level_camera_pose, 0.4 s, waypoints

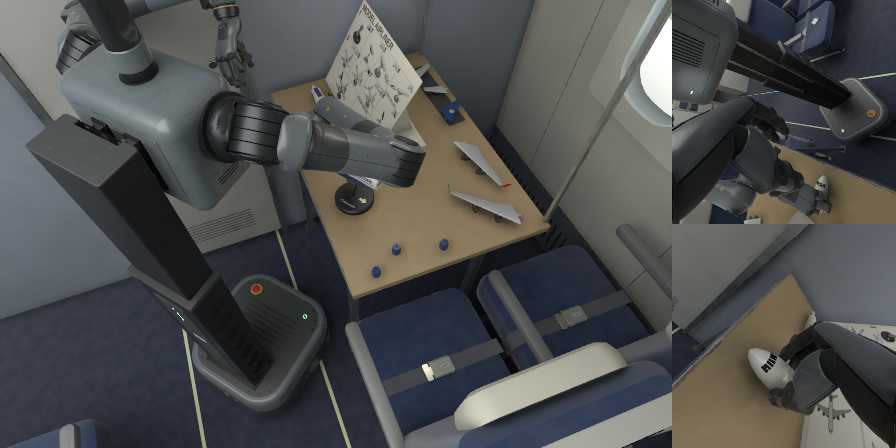R -102 1054 979, 30 95 11, -33 -1 95, 34, tips 16 22 123, 26 72 125, 6 72 124, -13 41 65. L -294 792 1012, 39 92 -1, 33 -13 94, 56, tips 17 -11 124, 27 -83 125, 6 -83 124, -13 -40 67. Base. Camera 1939, -5 84 55, 100 6 0
R475764495530595511467499595034t500500500i500500500m500500500r500500500 L427698503539592499533487594056t500500500i500500500m500500500r500500500 B500500500

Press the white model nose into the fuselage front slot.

R475755495530595511467499595019t509554471i497468488m500470486r500500495 L427698503539592499533487594055i500499500r500500499
